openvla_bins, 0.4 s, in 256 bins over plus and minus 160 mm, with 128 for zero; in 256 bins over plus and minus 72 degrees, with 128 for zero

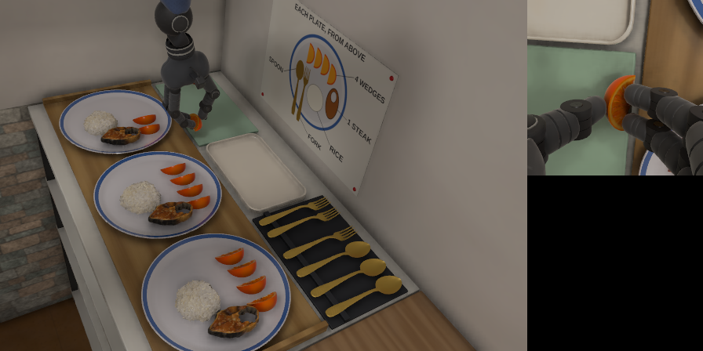R -167 -146 1211, 6 68 73, -87 40 -30, 15, tips 0 -19 177, 15 18 178, -15 18 178. Base. Camera 771, 12 -74 -66

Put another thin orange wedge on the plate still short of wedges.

99 105 126 123 160 158 1 128 128 128 128 128 128 128 128 128 128 128 128
